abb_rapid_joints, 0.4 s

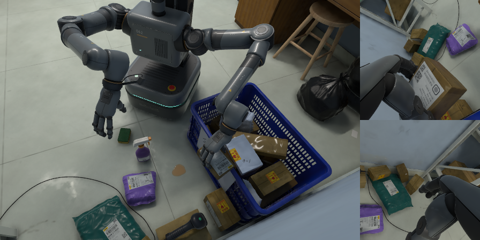R joints 103 31 -66 67 -110 85 -122, 617 89 526, 0 0 -100, 100 0 0, 96, tips 17 -13 122, 29 106 124, 6 107 125, -18 107 121. L joints 56 116 -70 118 101 -31 -26, 528 474 373, 19 29 -94, -80 60 2, 85, tips 17 7 124, 28 -96 124, 6 -94 125, -17 -93 121. Torso joints 9. Camera 930 438 1186, -53 -17 -83, -38 93 5
T_ROB_R: MoveAbsJ [102.8,30.7,-66.2,67.4,-110.2,85.1,-122.2], vmax, fine, tool0;
T_ROB_R: g_MoveTo 96.0;
T_ROB_R: Set_thumb [16.8,-12.7,121.9];
T_ROB_R: Set_index [29.1,105.9,123.5];
T_ROB_R: Set_middle [5.6,107.0,124.6];
T_ROB_R: Set_ring [-18.0,106.8,121.1];
T_ROB_L: MoveAbsJ [56.3,116.0,-69.8,117.8,101.2,-30.8,-26.2], vmax, fine, tool0;
T_ROB_L: g_MoveTo 85.3;
T_ROB_L: Set_thumb [16.5,6.5,123.6];
T_ROB_L: Set_index [28.1,-96.1,124.3];
T_ROB_L: Set_middle [5.6,-94.4,124.8];
T_ROB_L: Set_ring [-16.7,-92.8,120.9];
Set_torso [9.0];

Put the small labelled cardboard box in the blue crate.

T_ROB_R: MoveAbsJ [102.8,30.7,-66.2,67.5,-110.2,85.2,-122.1], vmax, fine, tool0;
T_ROB_L: MoveAbsJ [64.6,128.6,-79.6,116.1,129.8,-38.9,-63.7], vmax, fine, tool0;
T_ROB_L: g_MoveTo 70.7;
T_ROB_L: Set_thumb [17.7,-12.9,126.6];
T_ROB_L: Set_index [27.4,-83.9,125.8];
T_ROB_L: Set_middle [5.6,-89.0,124.7];
T_ROB_L: Set_ring [-16.7,-90.0,120.9];
